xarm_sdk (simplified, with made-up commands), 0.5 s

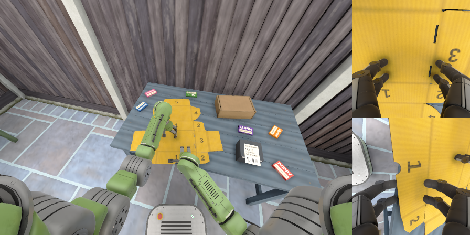R 394 -50 789, 43 0 -90, 90 -1 43, 48, tips 18 -33 131, 18 31 131, -18 31 131, -18 -38 132. L 556 66 797, 1 0 -100, 1 100 0, 101, tips 18 59 147, 18 -58 146, -18 -59 146, -18 60 147. Base. Head 0 52. Camera 100 0 1557, 62 0 -79, 0 -100 0
right.set_servo_cartesian([393.9, -50.5, 789.5, 154.5, 0.1, 89.5])
right.set_gripper_position(326)
right.move_thumb(18.4, -32.9, 131.4)
right.move_index(18.4, 31.5, 130.6)
right.move_middle(-18.4, 31.5, 130.6)
right.move_ring(-18.4, -37.5, 131.9)
left.set_servo_cartesian([555.6, 66.4, 796.8, -179.7, 0.8, 179.6])
left.set_gripper_position(680)
left.move_thumb(18.4, 59.3, 146.8)
left.move_index(18.4, -57.6, 146.5)
left.move_middle(-18.4, -58.9, 146.4)
left.move_ring(-18.4, 59.8, 146.6)
base.move(0.0, 0.0, 0.0)
head.move(-0.1, 52.0)

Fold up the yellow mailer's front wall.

right.set_servo_cartesian([453.3, -50.1, 839.0, 160.6, 0.1, 89.5])
right.set_gripper_position(300)
right.move_thumb(18.4, -30.1, 131.4)
right.move_index(18.4, 28.5, 130.1)
right.move_middle(-18.4, 28.4, 130.1)
right.move_ring(-18.4, -28.8, 129.9)
left.set_servo_cartesian([549.1, 67.3, 776.0, -180.2, -0.2, 179.7])
left.set_gripper_position(688)
left.move_thumb(18.4, 56.3, 147.2)
left.move_index(18.4, -61.5, 147.5)
left.move_middle(-18.4, -58.2, 146.5)
left.move_ring(-18.4, 54.3, 148.0)
base.move(-0.1, -0.2, 0.0)
